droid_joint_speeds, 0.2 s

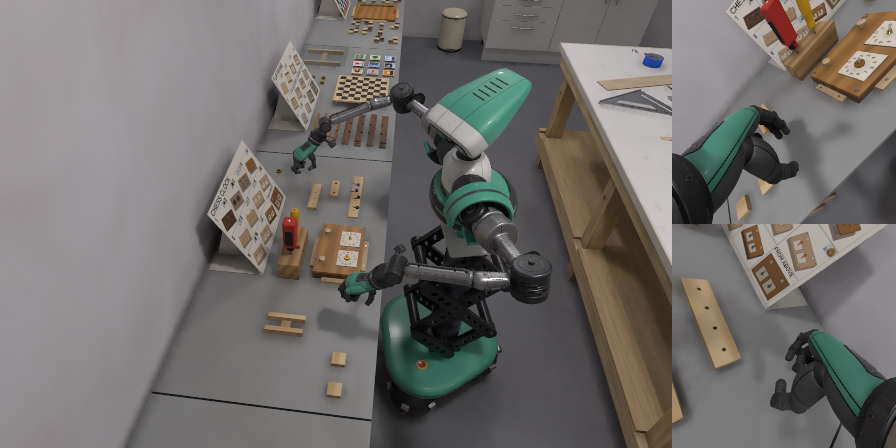R joints 106 68 -119 81 112 -36 -26, 572 -397 903, 1 -1 -100, 90 45 0, 19, tips 16 23 106, 17 70 107, 6 43 74, -10 41 66, -21 39 59. L joints 53 109 -54 128 100 -41 -4, 395 352 993, 0 0 -100, -91 42 -1, 44, tips 15 -17 124, 24 -77 125, 7 -77 125, -10 -40 66, -21 -39 59. Torso joints 270. Base. Camera 495 1276 2155, -3 -73 -68, -100 3 1

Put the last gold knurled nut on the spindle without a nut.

[0.03, 0.00, -0.02, 0.04, -0.05, 0.00, 0.06, 0.80, 0.000, 0.000, 0.000, 0.000, 0.000, 0.000, 0.000, 0.000, 0.000, 0.000, 0.000, 0.000, 0.000, 0.000, 0.000, 0.01, 0.02, -0.03, -0.02, 0.05, 0.02, -0.06, 0.54, 0.000, 0.000, 0.000, 0.000, 0.000, 0.000, 0.000, 0.000, 0.000, 0.000, 0.000, 0.000, 0.000, 0.000, 0.000, 0.000, 0.064, -0.281, 0.26]
